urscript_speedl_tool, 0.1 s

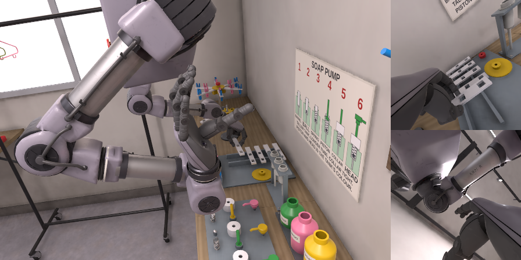R 19 153 443, 65 -75 -12, -76 -65 -8, 96, tips 15 -12 123, 26 105 124, 5 106 125, -16 106 122, -40 102 103. L 105 656 1143, 0 100 0, -99 0 -10, 17, tips 15 -32 123, 22 -64 125, 5 -63 124, -12 -43 56, -28 -40 51. Base. Camera 747, -6 44 90, 99 14 0

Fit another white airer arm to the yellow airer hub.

speedl(in_tool([0.000, 0.000, 0.000, 0.00, 0.00, 0.00]), a=5) # right
rq_move(0) # right
set_thumb([0.000, 0.000, 0.000]) # right
set_index([0.000, 0.000, 0.000]) # right
set_middle([0.000, 0.000, 0.000]) # right
set_ring([0.000, 0.000, 0.000]) # right
set_little([0.000, 0.000, 0.000]) # right
speedl(in_tool([-0.127, -0.061, -0.123, 0.00, 0.00, -0.68]), a=5) # left
rq_move(251) # left
set_thumb([0.000, 0.000, 0.000]) # left
set_index([0.000, 0.000, 0.000]) # left
set_middle([0.000, 0.000, 0.000]) # left
set_ring([0.000, 0.000, 0.000]) # left
set_little([0.000, 0.000, 0.000]) # left
set_base([0.000, 0.000, 0.00])
